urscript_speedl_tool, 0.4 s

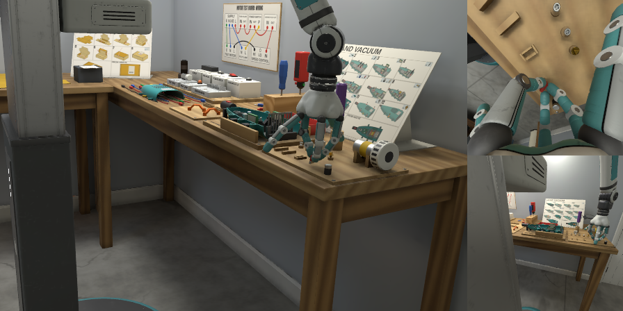R 199 291 1080, -2 100 2, 53 3 -85, 11, tips 0 -11 145, 116 -38 126, 6 7 147, -12 16 147, -111 -36 129. Base. Camera 1179, 1 27 96, 100 -4 0

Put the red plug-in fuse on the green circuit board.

speedl(in_tool([0.000, -0.001, -0.020, 0.00, 0.00, 0.00]), a=5)
rq_move(242)
set_thumb([0.000, 0.000, 0.000])
set_index([0.000, 0.000, 0.000])
set_middle([0.000, 0.000, 0.000])
set_ring([0.000, 0.000, 0.000])
set_little([0.000, 0.000, 0.000])
set_base([0.000, 0.000, 0.000])
